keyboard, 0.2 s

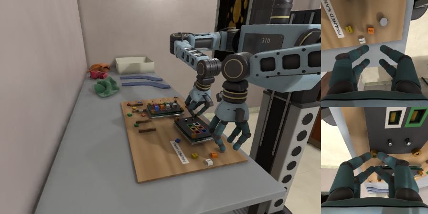R 151 343 758, -11 93 35, -95 1 -31, 10, tips 18 -13 130, 19 13 131, -19 5 130, -19 -6 130. L 193 311 462, 0 100 0, 99 0 12, 23, tips 19 19 131, 19 -20 131, -19 -19 131, -19 19 131. Base. Camera 403, 0 39 92, 100 0 0

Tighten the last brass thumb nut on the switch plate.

R> d7 s1 e23 x10 L> x1
